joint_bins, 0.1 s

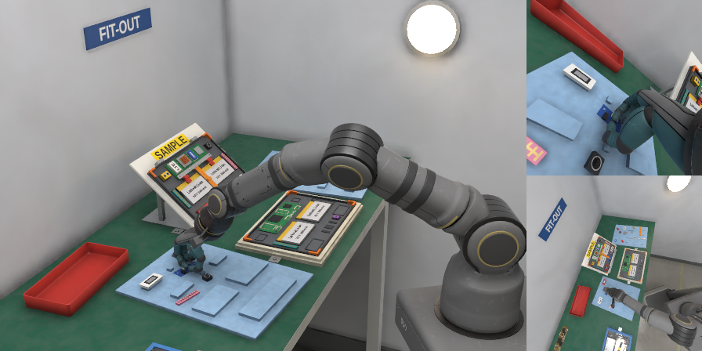R joints 9 53 -33 81 41 19 -6, 550 -317 7, 4 5 -100, 64 -77 -1, 0, tips 15 30 90, 16 47 90, 5 37 59. Torso joints 494. Base. Camera 559 901 764, -13 -90 -41, -99 15 -3

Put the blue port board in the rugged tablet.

128 128 128 128 128 128 128 0 128 128 128 128 128 128 128 128 128 128 128 128 128
